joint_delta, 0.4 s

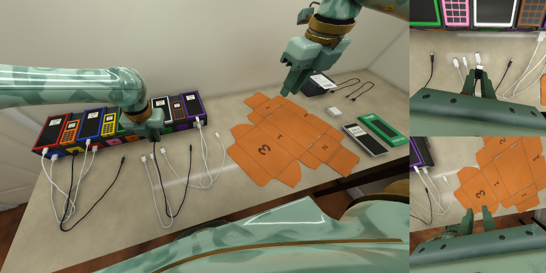R joints 127 71 -95 121 152 -128 97, 408 -327 1033, 0 -1 -100, 1 -100 1, 21. L joints 113 23 -111 105 120 -84 90, 473 74 872, 1 -1 -100, -23 -97 1, 15. Torso joints 245. Base. Camera 175 -20 1267, 54 -16 -83, -28 -96 0

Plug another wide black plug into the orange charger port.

R500500500500500500500500 L511653465548471506505492 B500500500
